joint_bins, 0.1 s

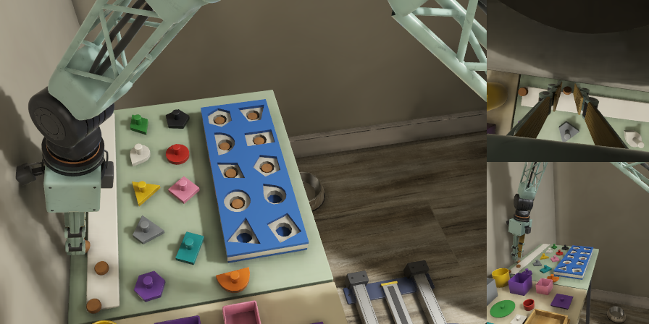R joints 26 49 93 15 26 -40, 869 -375 838, 25 0 -97, 0 -100 0, 34. Torso joints 92. Camera 639 133 1644, -11 -61 -79, -98 19 0

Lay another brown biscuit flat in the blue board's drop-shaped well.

128 128 128 128 128 128 49 128
